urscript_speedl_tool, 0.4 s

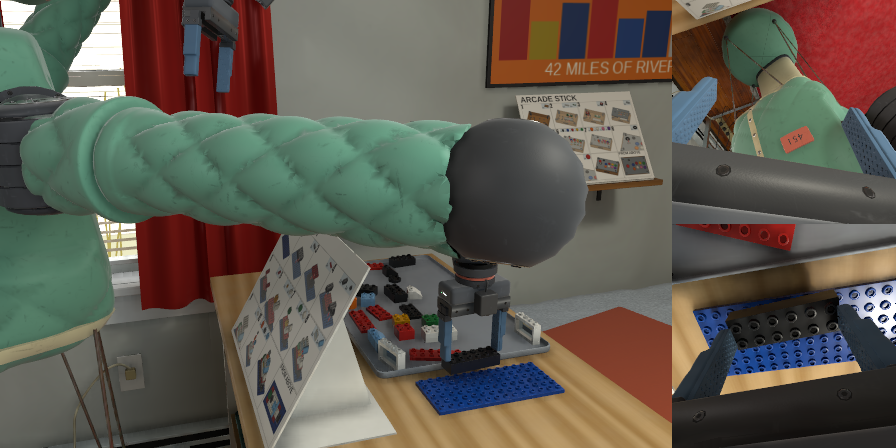R 221 475 927, 0 100 1, 94 0 34, 88. L -205 25 993, -9 97 -24, -21 -26 -94, 110. Base. Camera 1336, 0 27 96, 100 2 0

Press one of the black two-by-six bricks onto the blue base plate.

speedl(in_tool([-0.043, -0.002, 0.022, 0.00, 0.01, 0.16]), a=5) # right
rq_move(73) # right
speedl(in_tool([0.000, -0.003, 0.000, -0.01, 0.00, 0.00]), a=5) # left
rq_move(0) # left
set_base([0.000, 0.000, 0.002])
